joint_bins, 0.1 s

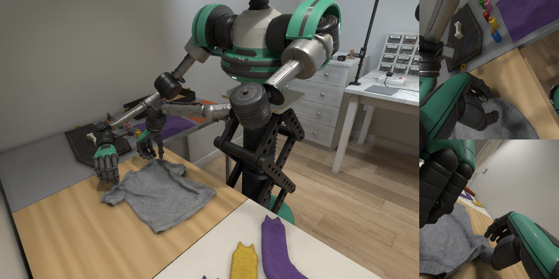R joints 34 28 -24 48 116 -66 -101, 558 -191 804, 23 55 -80, 32 74 60, 27, tips 15 26 124, 21 67 125, 4 68 125, -12 68 121, -27 70 109. L joints 65 -3 -92 72 62 -56 1, 382 -196 813, -4 20 -98, -23 95 20, 25, tips 15 -27 124, 21 -67 125, 4 -67 125, -12 -67 121, -27 -70 109. Torso joints 304. Base. Camera 770 536 1330, -59 -64 -50, -72 70 -5

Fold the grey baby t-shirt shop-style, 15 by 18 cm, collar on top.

122 135 129 142 125 136 138 72 128 128 128 128 128 128 128 128 128 128 128 128 128 128 128 129 137 130 143 121 127 142 69 128 128 128 128 128 128 128 128 128 128 128 128 128 128 128 128 128 128 128
